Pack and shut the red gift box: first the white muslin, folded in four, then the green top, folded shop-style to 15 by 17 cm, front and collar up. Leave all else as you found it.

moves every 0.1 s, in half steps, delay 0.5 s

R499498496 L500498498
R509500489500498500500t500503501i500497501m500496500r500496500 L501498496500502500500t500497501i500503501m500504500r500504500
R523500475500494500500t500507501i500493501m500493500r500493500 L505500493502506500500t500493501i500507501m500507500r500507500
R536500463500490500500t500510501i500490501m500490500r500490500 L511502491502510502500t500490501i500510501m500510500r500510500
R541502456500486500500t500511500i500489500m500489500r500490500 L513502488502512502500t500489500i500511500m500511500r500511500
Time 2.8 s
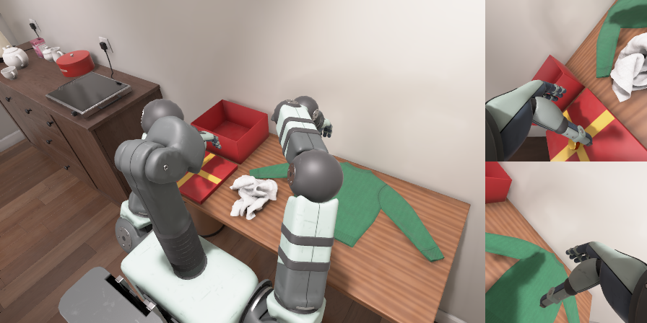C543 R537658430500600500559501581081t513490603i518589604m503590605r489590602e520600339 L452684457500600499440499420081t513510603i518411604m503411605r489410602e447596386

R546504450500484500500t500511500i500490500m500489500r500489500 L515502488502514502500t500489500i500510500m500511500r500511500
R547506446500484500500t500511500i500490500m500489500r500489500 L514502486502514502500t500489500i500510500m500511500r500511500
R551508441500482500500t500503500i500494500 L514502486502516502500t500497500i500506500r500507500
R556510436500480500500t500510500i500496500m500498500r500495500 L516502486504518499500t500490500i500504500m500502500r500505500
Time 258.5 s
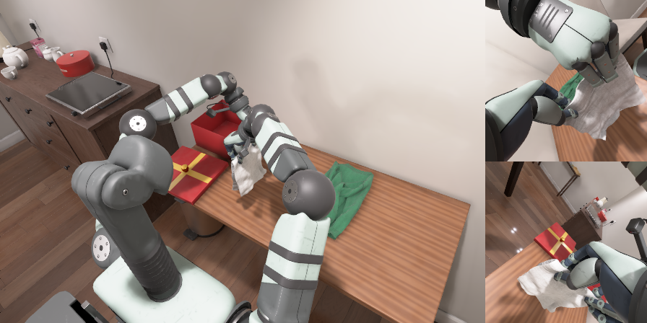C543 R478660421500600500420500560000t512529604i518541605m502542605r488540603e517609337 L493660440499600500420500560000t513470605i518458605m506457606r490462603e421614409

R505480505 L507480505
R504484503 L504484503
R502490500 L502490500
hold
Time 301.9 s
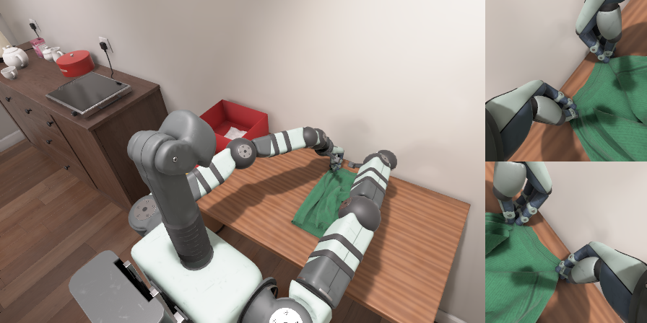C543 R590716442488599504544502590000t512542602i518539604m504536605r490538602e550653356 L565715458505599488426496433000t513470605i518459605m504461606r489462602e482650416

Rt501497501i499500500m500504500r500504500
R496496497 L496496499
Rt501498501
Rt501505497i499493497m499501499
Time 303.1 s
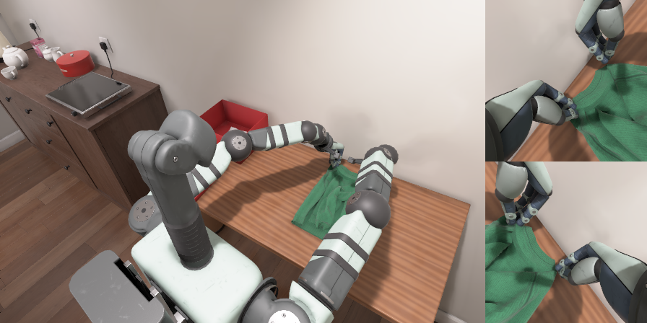C543 R588709440488599504543502590000t512540601i519543606m503538604r490542602e552645352 L564709456505599489425496433000t513470605i518459605m504461606r489462602e480644417

R494500503t501498501i498504499
R492500503498498500500
R494500503
R494500501500496500500
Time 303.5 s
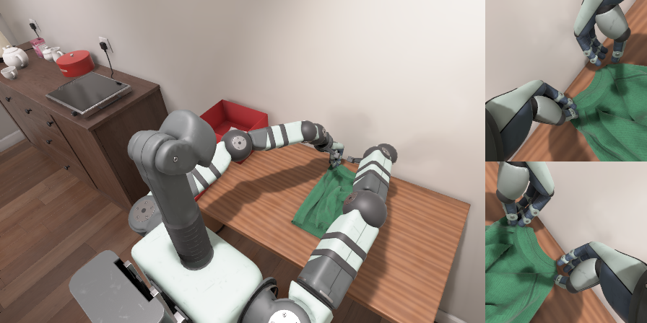C543 R588709441488599503542503590024t511521603i521557608m502556606r489555602e551646354 L564709456505599489426496433000t513470605i518459605m504461606r489462602e480644417

R496502499t501501500i499499499m501500500
R498506496
R498510496498500500500
R498514496
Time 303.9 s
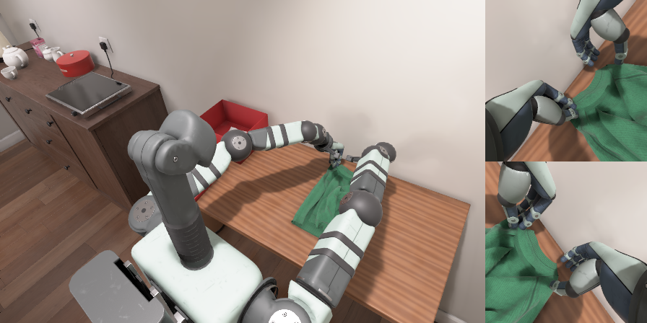C543 R587709442488599502541504591039t512513604i519565606m503564605r489564602e549648356 L564709456505599489426496433000t513470605i518459605m504461606r489462602e480644417

R496516497
R497514494
R497508494
R497502494
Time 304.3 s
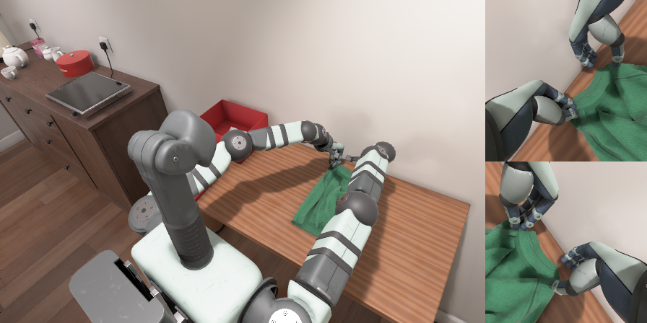C543 R587710443487599502540504592038t512514604i518564605m503564605r489564602e548650357 L564709456505599489426496433000t513470605i518459605m504461606r489462602e480644417

hold
hold
hold
R496500497
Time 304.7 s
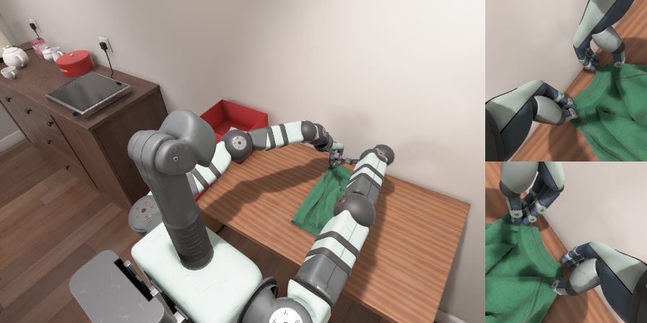C543 R587713443487599500539505592037t513514604i517564605m504564605r489564602e548653358 L564709456505599489426496433000t513470605i518459605m504461606r489462602e480644417

R496502497
R495504495
hold
R497502494
R495502495
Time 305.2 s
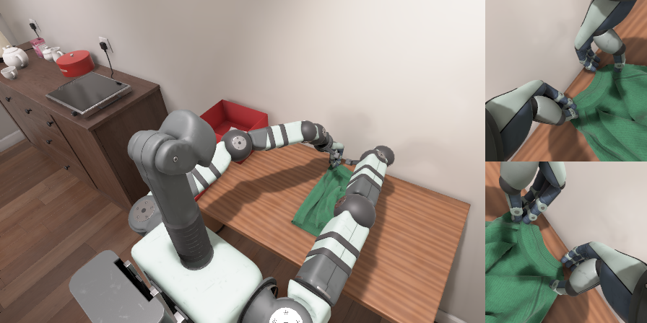C543 R587714443487599501540505592037t513514604i517564605m504564605r489564602e548653358 L564709456505599489426496433000t513470605i518459605m504461606r489462602e480644417

R495504495
R498502496
R496504497
R495504495
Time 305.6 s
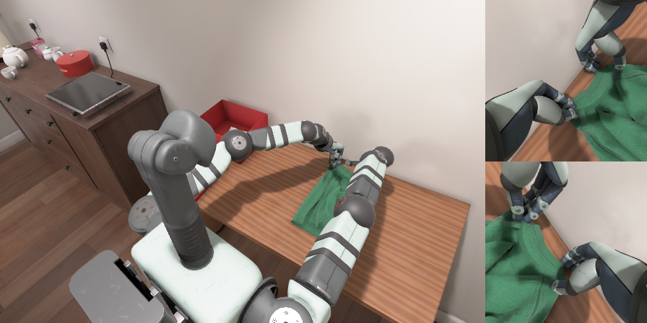C543 R587715443487599501540505592037t513514604i517564605m504564605r489564602e548654358 L564709456505599489426496433000t513470605i518459605m504461606r489462602e480644417

R495504495
R495504495
hold
Rm499500500
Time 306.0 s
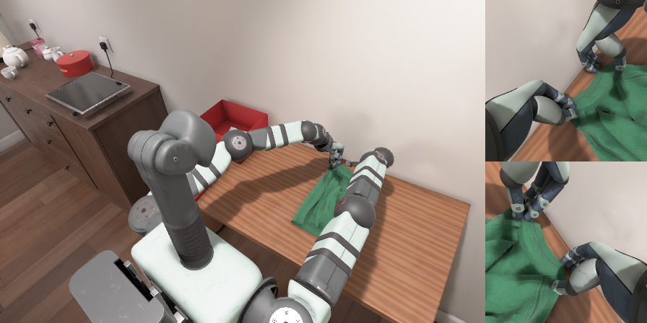C543 R587716443487599501540505592037t513514604i517564605m504564605r489564602e548655358 L564709456505599489426496433000t513470605i518459605m504461606r489462602e480644417

Rt500501501
hold
Rm500500501
Rt500503500i500497500m500497500r500496500
Rt500506499i500495500m500495500r500494500
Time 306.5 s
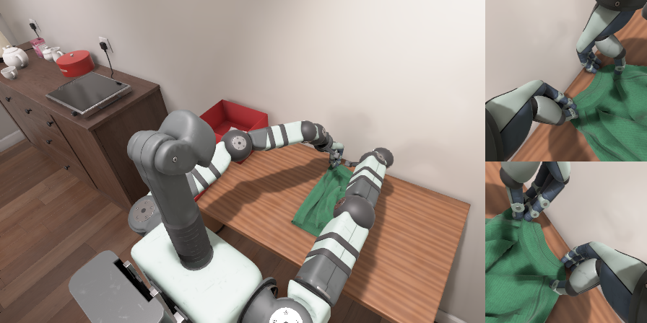C543 R586716444487599501540504592037t512514604i517564605m503564605r489564602e548655358 L564709456505599489426496433000t513470605i518459605m504461606r489462602e480644417

hold
Rt500506500i500496500m500495500r500494500
Ri500496500m500496500r500494500
Rt500504500i500496500m500495500r500494500
Rt500506500i500496500m500495500r500494500
Rt500507499i500496500m500495500r500494500
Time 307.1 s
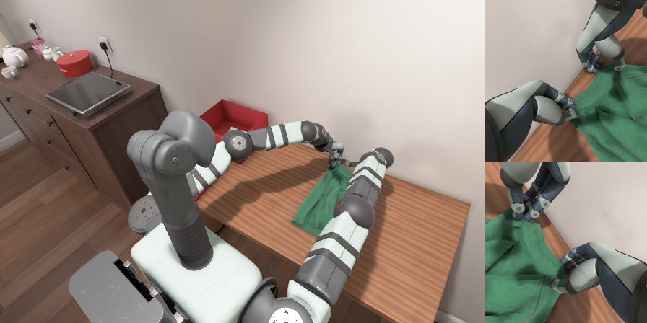C543 R586716443487599501540504592032t512516605i517561605m503561605r489560602e548655358 L564709456505599489426496433000t513470605i518459605m504461606r489462602e480644417

Ri500495500m500495500r500494500
Rt500507499i500495500m500495500r500494500
Rt500506500i500495500m500495500r500494500
Ri500495500m500495500r500494500
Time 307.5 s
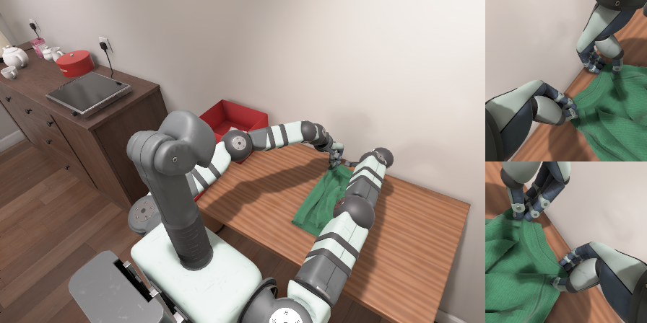C543 R586716443487599501540505592025t512519605i517556605m503556605r489553602e548655358 L564709456505599489426496433000t513470605i518459605m504461606r489462602e480644417

Rt500501500i500495500m500495500r500494499
Ri500494500m500494500r500495499
Ri500494500m501494500
Ri500493499m501494499
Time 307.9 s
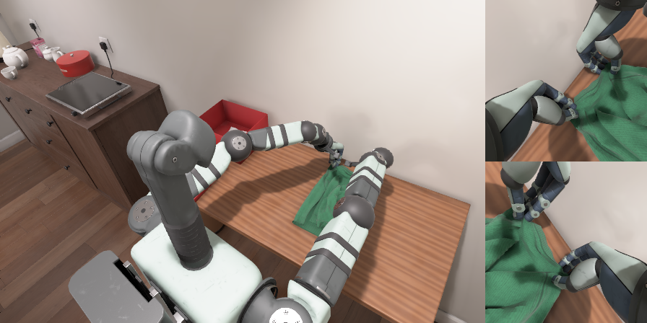C543 R586716443487599501540505592015t513523605i517551605m503550605r489546603e548655358 L564709456505599489426496433000t513470605i518459605m504461606r489462602e480644417

Ri500493498m500494499
Rt500511498m500497498
Rt502523493i499490496m500494497
Rt503533486i498485492m501491494
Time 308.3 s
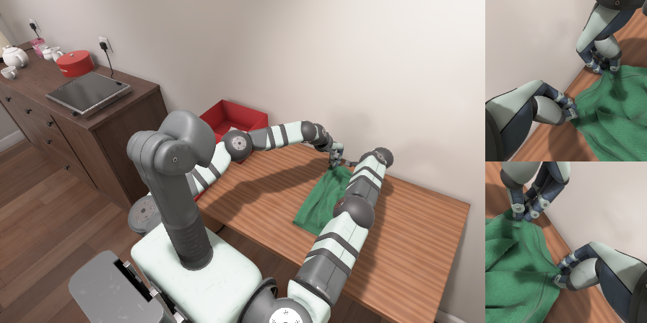C543 R586716443487599501540505592011t513522605i517546606m503545606r489539602e548655358 L564709456505599489426496433000t513470605i518459605m504461606r489462602e480644417

Rt503533485i498484491m501490495
Ri498483491
hold
Rt503531485
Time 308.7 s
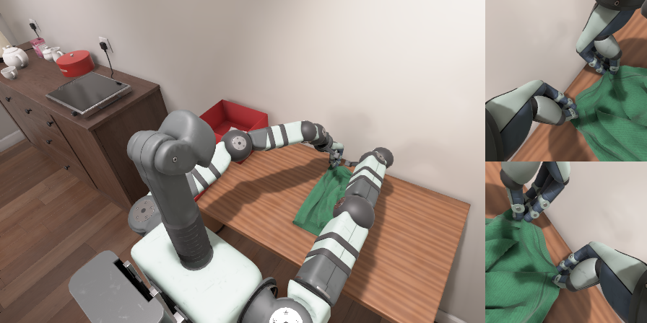C543 R586716443487599501540504592006t513522605i518540605m503541606r489539602e548655358 L564709456505599489426496433000t513470605i518459605m504461606r489462602e480644417

Rm499489494
Rt503532485
Ri498482490
Ri498481490m502489494
hold
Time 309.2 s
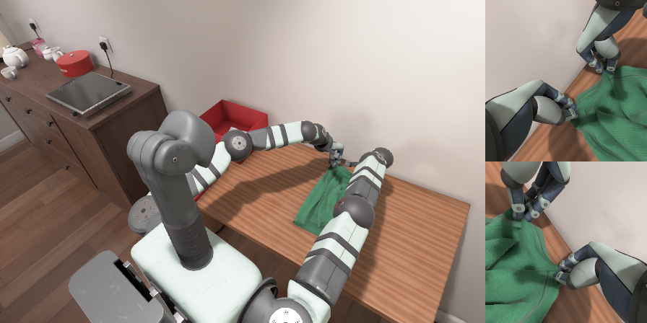C543 R586716443487599501540504592001t513528604i517540605m506541606r489539602e548655358 L564709456505599489426496433000t513470605i518459605m504461606r489462602e480644417

hold
Rt503532484
hold
hold
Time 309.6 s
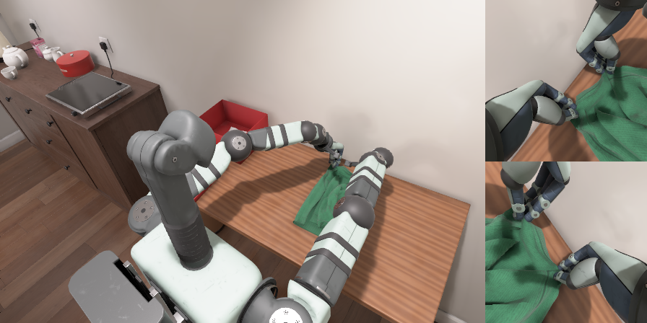C543 R586716443487599501540504592000t513528605i518541605m503539605r489539602e548655358 L564709456505599489426496433000t513470605i518459605m504461606r489462602e480644417

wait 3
R497492492 L498496498
R496482488 L498494496500502500500
R494472485502500500500 L495490495
R492464483 L493486491500502498500
R492460481 L491482491500504498500
R489462479500502500500 L491482489
R487462479502502500500 L490478487502502500500
R485462478 L486472484
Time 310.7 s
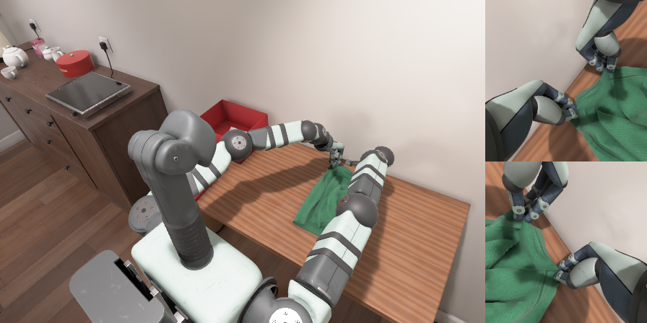C543 R586713442487599501540505592000t514528605i518541605m503539605r489539602e549652357 L564708456505599489425496434000t513470605i518459605m504461606r489462602e480644417

R483462474502500500500 L481468478502500498500
R478462473 L479462475
R474462471502500500500 L476460469502500498500
R476464469502500500500 L474462467502500498500
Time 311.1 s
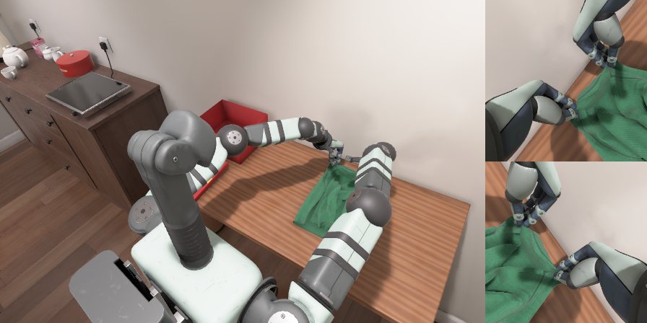C543 R585705439488599502540503592000t514528604i518541605m503539605r489539602e552641352 L563705454505599488424497436000t513470605i518459605m504461606r489462602e477640419

R476468467502500500500 L473464465
R474474467502500500500 L471470465502500498500
R473478465502500500500 L473474465
R473478465502500498500 L472478467
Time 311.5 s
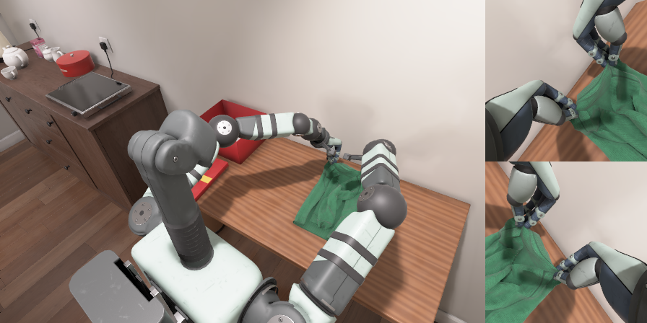C543 R581697434488599503540502592000t514528604i518541605m503539605r489539602e555631344 L559697450507599490424499436000t513470605i518459605m504461606r489462602e472633421

R473480465 L473482465500500500500
R474484467502500500500e508486467 L473484465502500498500e479488507
R474486467e510490468 L474486467
R476488469502500500500 L476488471
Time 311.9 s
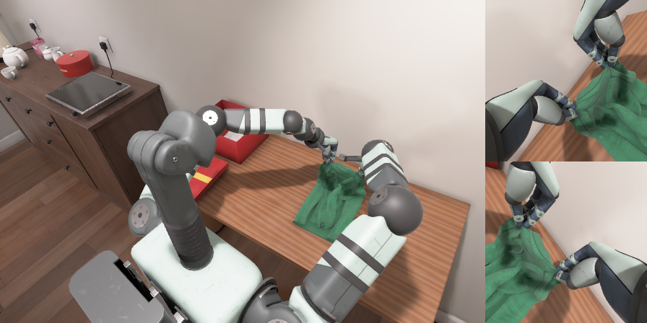C543 R576691427488599505540500592000t514528604i518541605m503539605r489539602e556623336 L554690442509599491423501436000t513470605i518459605m504461606r489462602e465625422

R478490471 L478490471500500500500
R478492473 L478492473
R481494476 L481494476502500498500
R484496482 L484496482
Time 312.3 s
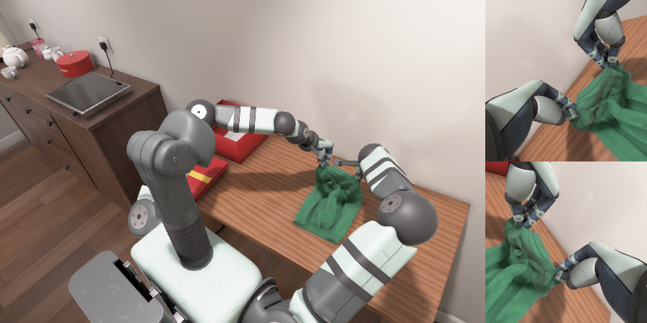C543 R570687420489599507540498591000t514528604i518541605m503539605r489539602e557617327 L549687435510599492424503436000t513470605i518459605m504461606r489462602e459620422

R491498489502502500500 L489498489
R496498497
R498498498500500500500
hold
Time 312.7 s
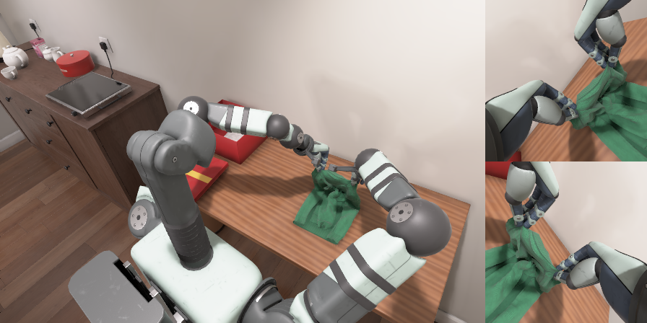C543 R566685414490599508540497591000t514528604i518541605m503539605r489538602e558615320 L544685429510599493424503435000t513470605i518459605m504461606r489462602e455617422

hold
hold
R498498502 L500498500
R500498502 L502498500
